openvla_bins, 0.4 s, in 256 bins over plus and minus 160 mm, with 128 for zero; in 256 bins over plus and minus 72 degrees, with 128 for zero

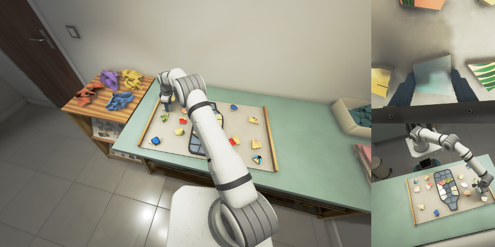R -118 -114 994, 0 62 79, -19 77 -61, 55. Base. Camera 739, 0 -62 -79

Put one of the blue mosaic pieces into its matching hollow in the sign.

135 114 110 128 128 128 87 128 128 128
